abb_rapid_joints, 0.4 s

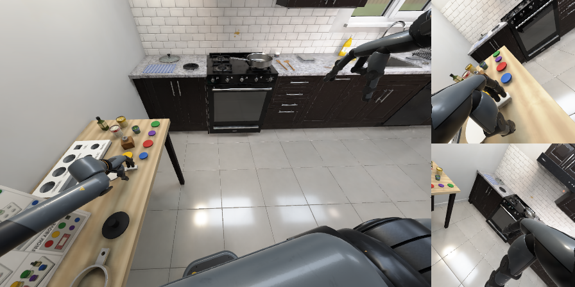R joints -18 79 60 121 91 -97 18, 403 -477 458, 0 0 -100, 100 0 0, 96, tips 17 -13 122, 29 106 123, 6 107 125, -13 41 67. L joints 29 70 -57 105 35 -39 53, 585 286 47, 1 -2 -100, -99 14 -1, 53, tips 17 -12 124, 27 -82 125, 6 -82 124, -13 -40 67. Torso joints 794. Base. Camera 126 -21 647, 65 -18 -74, -27 -96 0
T_ROB_R: MoveAbsJ [-18.2,79.1,60.3,120.7,91.0,-96.6,18.0], vmax, fine, tool0;
T_ROB_R: g_MoveTo 96.0;
T_ROB_R: Set_thumb [16.8,-13.0,121.8];
T_ROB_R: Set_index [29.1,106.0,123.5];
T_ROB_R: Set_middle [5.6,107.0,124.6];
T_ROB_R: Set_ring [-13.1,40.7,66.8];
T_ROB_L: MoveAbsJ [28.7,70.1,-57.0,105.5,34.7,-39.2,53.1], vmax, fine, tool0;
T_ROB_L: g_MoveTo 53.5;
T_ROB_L: Set_thumb [17.0,-12.0,123.7];
T_ROB_L: Set_index [26.7,-81.7,124.8];
T_ROB_L: Set_middle [5.6,-82.3,124.2];
T_ROB_L: Set_ring [-13.1,-40.3,66.7];
Set_torso [793.8];
Set_base [0.0,0.0,0.0];

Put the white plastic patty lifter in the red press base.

T_ROB_R: MoveAbsJ [-18.2,79.1,60.3,120.6,90.9,-96.5,18.0], vmax, fine, tool0;
T_ROB_R: Set_thumb [16.8,-12.7,121.9];
T_ROB_R: Set_ring [-13.0,40.7,66.7];
T_ROB_L: MoveAbsJ [31.4,67.2,-56.8,101.2,36.2,-41.2,53.1], vmax, fine, tool0;
T_ROB_L: g_MoveTo 53.3;
T_ROB_L: Set_thumb [17.1,-11.9,123.7];
T_ROB_L: Set_index [26.6,-81.6,124.9];
T_ROB_L: Set_ring [-13.1,-40.3,66.8];
